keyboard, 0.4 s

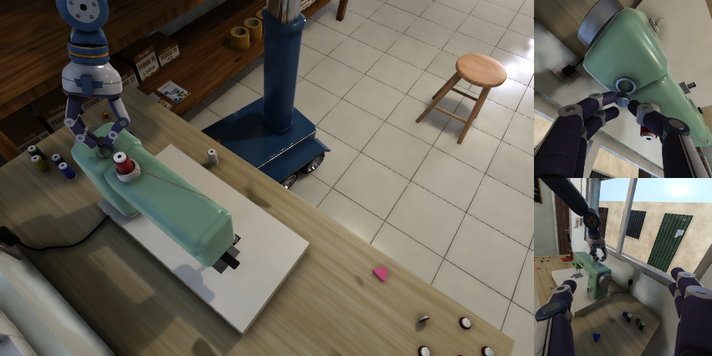R -471 352 838, 8 10 -99, -96 -27 -10, 126, tips 0 -75 146, 12 74 147, -12 74 147. L -309 495 408, -13 91 -40, 98 19 11, 13, tips 0 15 145, 12 -17 147, -12 -13 146. Camera 813, 3 84 54, 100 -3 0

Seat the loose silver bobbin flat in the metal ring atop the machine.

L> a2 f1 x4
